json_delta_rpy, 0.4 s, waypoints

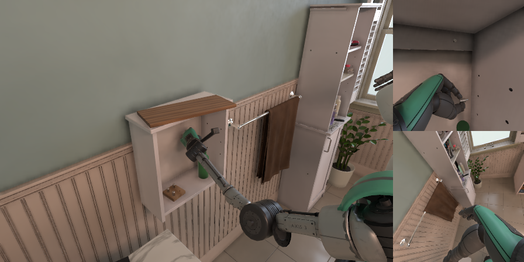R 245 -482 430, 74 36 -57, 11 -90 -41, 96, tips 15 -12 123, 21 106 124, 4 106 125, -13 107 122, -28 104 102. L 746 33 179, 31 -71 -64, -89 2 -46, 1, tips 15 -35 124, 16 -58 125, 7 -44 65, -10 -42 57, -22 -41 52. Camera 46 685 704, 66 -60 -45, -68 -73 -2

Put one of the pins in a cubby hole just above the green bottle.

{"right": {"position": {"x": 0.6, "y": 0.6, "z": 0.1}}, "left": {"position": {"x": 4.8, "y": -22.6, "z": -1.8}, "rotation": {"roll": -6.3, "pitch": 1.0, "yaw": 1.5}, "grip": 0.00, "thumb": {"thumb_x": 1.7, "thumb_y": -8.0, "thumb_z": -2.0}, "index": {"index_x": 1.0, "index_y": 6.1, "index_z": -2.0}, "middle": {"middle_x": -0.1, "middle_y": 0.1, "middle_z": 0.7}, "ring": {"ring_x": -0.1, "ring_y": -0.6, "ring_z": 0.0}, "little": {"little_x": 0.4, "little_y": 0.0, "little_z": -0.2}}}
